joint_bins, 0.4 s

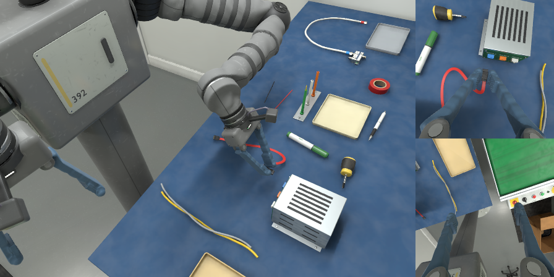R joints 112 61 -79 129 -112 135 -151, 342 -254 356, 0 0 -100, -10 -99 0, 124. L joints 60 46 -82 134 73 -116 127, 463 165 79, 51 5 -86, 8 -100 -1, 12. Camera 678 -251 761, -45 46 -76, 79 61 -10

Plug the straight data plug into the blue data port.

128 128 128 128 128 128 128 255 128 123 131 113 122 140 115 1
